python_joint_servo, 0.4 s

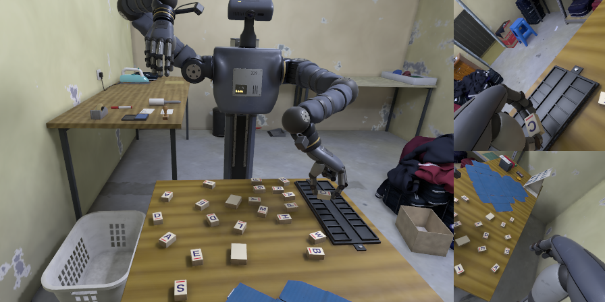R joints -7 132 30 113 111 -60 43, 479 -274 367, 0 0 -100, 100 0 0, 96, tips 15 -12 123, 21 106 124, 4 106 125, -13 107 122, -28 104 102. L joints 85 16 -95 63 58 -103 121, 654 176 66, -1 0 -100, -26 -96 0, 31, tips 15 -22 124, 23 -69 125, 6 -69 125, -10 -41 58, -22 -41 52. Torso joints 648. Base. Camera 1342 -136 465, -93 4 -38, 4 100 3
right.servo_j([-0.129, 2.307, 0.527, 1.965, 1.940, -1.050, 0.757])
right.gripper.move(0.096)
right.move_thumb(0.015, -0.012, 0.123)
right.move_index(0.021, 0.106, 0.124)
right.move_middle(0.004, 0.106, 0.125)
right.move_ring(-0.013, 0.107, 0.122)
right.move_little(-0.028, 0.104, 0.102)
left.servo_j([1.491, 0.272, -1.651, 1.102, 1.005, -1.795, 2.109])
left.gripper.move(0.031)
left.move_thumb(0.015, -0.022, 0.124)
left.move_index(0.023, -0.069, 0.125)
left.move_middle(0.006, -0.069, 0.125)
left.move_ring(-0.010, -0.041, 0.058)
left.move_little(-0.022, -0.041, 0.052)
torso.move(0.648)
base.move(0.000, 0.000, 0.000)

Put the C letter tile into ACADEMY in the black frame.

left.servo_j([1.463, 0.208, -1.624, 0.762, 0.997, -1.778, 2.089])
left.gripper.move(0.017)
left.move_thumb(0.016, -0.029, 0.123)
left.move_index(0.023, -0.065, 0.124)
left.move_middle(0.006, -0.065, 0.124)
left.move_ring(-0.010, -0.042, 0.058)
left.move_little(-0.021, -0.041, 0.052)
